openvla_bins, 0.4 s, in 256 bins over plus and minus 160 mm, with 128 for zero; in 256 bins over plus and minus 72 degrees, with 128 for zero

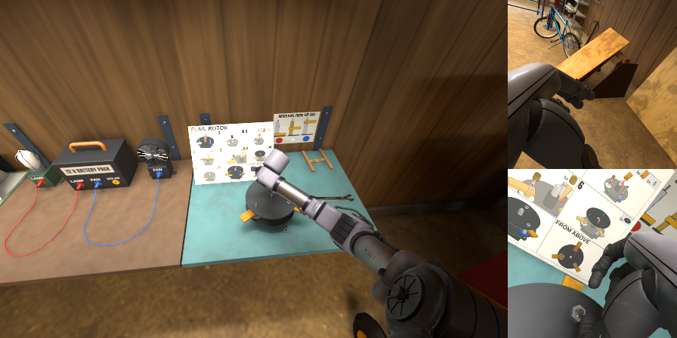R 65 39 953, 0 71 70, 1 -70 71, 17, tips 16 24 109, 23 68 110, 5 43 74, -11 40 66, -27 38 59. L -563 427 41, -82 39 42, 3 -71 71, 96, tips 15 12 123, 26 -105 124, 5 -106 125, -16 -106 122, -40 -102 103. Base. Head -58 45. Camera 853, 0 -71 -71

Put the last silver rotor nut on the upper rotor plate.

141 132 95 130 135 145 44 128 128 128 128 128 128 128 128 128 128 128 128 128 128 128 128 128 128 128 128 128 255 128 128 128 128 128 128 128 128 128 128 128 128 128 128 128 128 128 128 128 128
